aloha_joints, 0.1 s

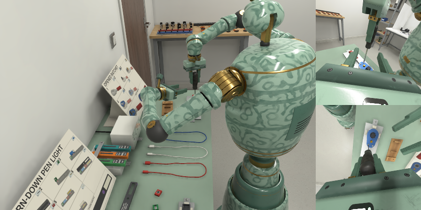R joints 120 1 -110 89 -90 86 -105, 427 50 193, -1 0 -100, 34 94 0, 29. L joints 37 56 -39 105 156 -68 120, 429 148 182, -1 -98 -17, -100 0 1, 56. Torso joints 345. Base. Camera -564 984 875, 71 -48 -52, -60 -80 -8
[0.645, 0.985, -0.684, 1.832, 2.722, -1.189, 2.091, 0.51, 2.089, 0.015, -1.926, 1.552, -1.567, 1.496, -1.836, 0.26, 0.345, 0.000, 0.000, 0.000]

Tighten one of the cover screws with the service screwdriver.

[0.645, 0.984, -0.685, 1.832, 2.722, -1.189, 2.092, 0.51, 2.085, 0.023, -1.923, 1.560, -1.571, 1.491, -2.320, 0.00, 0.345, 0.000, 0.000, 0.000]
